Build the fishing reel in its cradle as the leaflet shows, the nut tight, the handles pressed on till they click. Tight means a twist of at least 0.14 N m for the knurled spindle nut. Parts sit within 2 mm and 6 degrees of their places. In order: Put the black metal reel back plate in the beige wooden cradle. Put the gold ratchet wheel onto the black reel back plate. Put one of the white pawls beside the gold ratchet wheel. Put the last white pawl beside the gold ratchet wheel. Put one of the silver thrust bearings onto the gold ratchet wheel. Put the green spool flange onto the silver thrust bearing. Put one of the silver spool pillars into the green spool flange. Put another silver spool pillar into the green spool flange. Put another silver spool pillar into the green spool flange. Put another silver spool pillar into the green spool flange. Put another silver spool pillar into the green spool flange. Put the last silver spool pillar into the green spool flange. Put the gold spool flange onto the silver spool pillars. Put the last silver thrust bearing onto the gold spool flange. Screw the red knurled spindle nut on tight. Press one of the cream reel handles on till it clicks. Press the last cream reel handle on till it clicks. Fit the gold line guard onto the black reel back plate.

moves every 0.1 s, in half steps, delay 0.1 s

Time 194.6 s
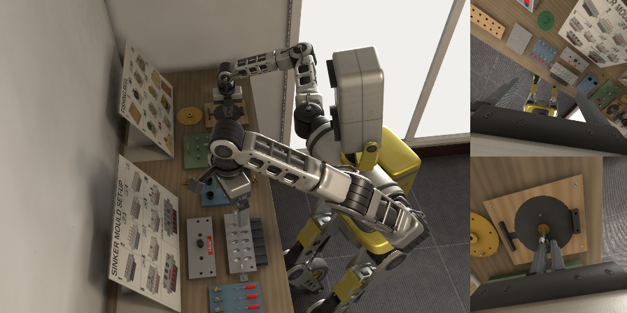C549 R482831587500600500600500509009e550754577 L489720399500600500455500589110e551700391

R495510505
R498508502
R500508500
R500508500
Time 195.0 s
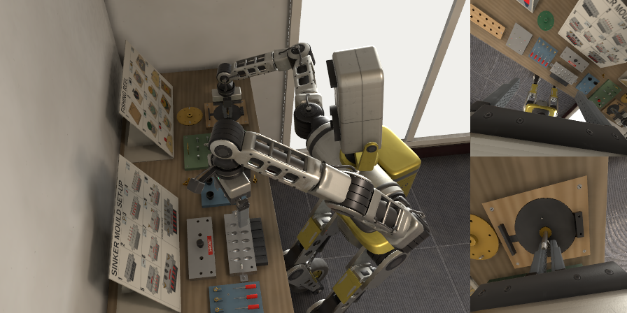C549 R481833588500600500600500510009e548754577 L489720399500600500455500589110e551700391

R500506500
R500506500
hold
hold
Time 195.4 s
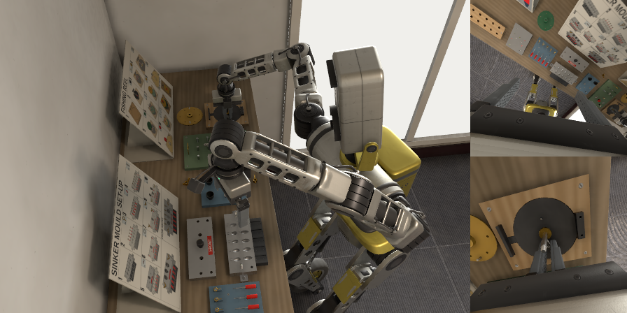C549 R481834587500600500600500510009e548754577 L489720399500600500455500589110e551700391

R500500500500500500510
hold
hold
hold
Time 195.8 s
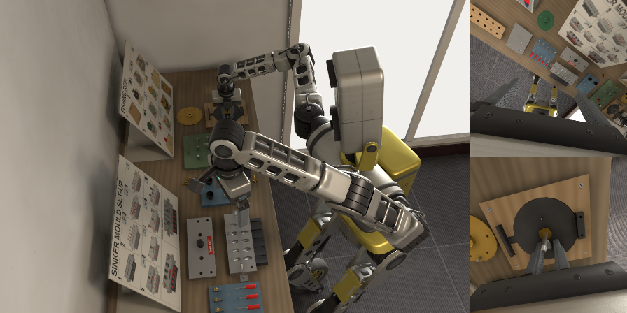C549 R481834587500600500600500510019e548754577 L489720399500600500455500589110e551700391

R500498500
R500486500
R500472498500502500500e512504500
R494462489500516500500e508500499
R486458476500532500500e500494500
